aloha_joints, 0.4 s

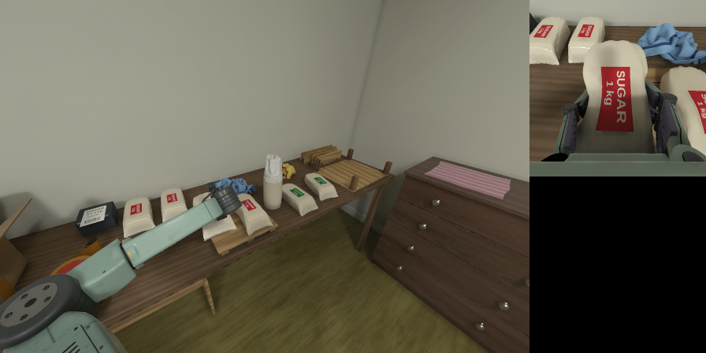R joints -45 90 86 112 138 84 -80, 860 -51 123, 75 16 -65, 20 -98 0, 74. Torso joints 600. Base. Camera 242 -34 596, 81 -32 -48, -37 -93 0
[-0.781, 1.566, 1.504, 1.960, 2.405, 1.473, -1.399, 0.62, 0.600, 0.000, 0.000, 0.000]

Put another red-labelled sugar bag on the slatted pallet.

[-0.659, 1.531, 1.572, 1.898, 2.480, 1.482, -1.482, 0.58, 0.598, 0.000, 0.000, 0.000]
